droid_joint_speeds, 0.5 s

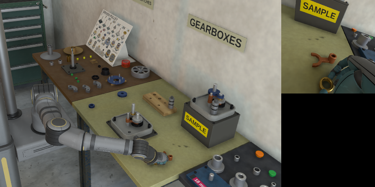R joints 105 90 83 73 -55 53 -16, 395 -407 -3, 12 39 -91, 94 -35 -2, 13, tips 14 20 90, 15 56 91, 5 37 60. Torso joints 538. Base. Camera -259 -1198 947, 49 71 -51, 84 -54 6

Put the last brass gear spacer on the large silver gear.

[0.03, -0.08, 0.02, 0.08, 0.02, 0.01, 0.07, 0.86, 0.000, 0.000, 0.000, 0.000, 0.000, 0.000, 0.000, 0.000, -0.002, 0.000, 0.000, 0.000, 0.000]
